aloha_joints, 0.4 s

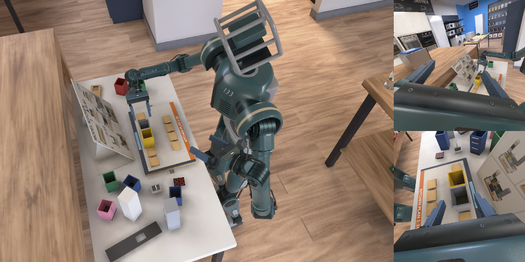R joints 23 41 -18 93 -89 88 -70, 448 -209 131, 0 74 -67, 100 0 0, 68. L joints 14 46 53 133 -61 83 -33, 305 288 507, 57 -82 -7, -76 -50 -43, 110. Torso joints 492. Base. Camera 538 868 1411, -20 -57 -80, -95 31 2
[0.241, 0.795, 0.920, 2.314, -1.059, 1.452, -0.580, 1.00, 0.404, 0.719, -0.308, 1.620, -1.546, 1.531, -1.224, 0.62, 0.492, 0.000, 0.000, 0.000]

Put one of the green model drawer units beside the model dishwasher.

[0.241, 0.795, 0.920, 2.314, -1.058, 1.452, -0.579, 1.00, 0.380, 0.734, -0.290, 1.636, -1.542, 1.516, -1.211, 0.69, 0.492, 0.000, 0.000, 0.000]
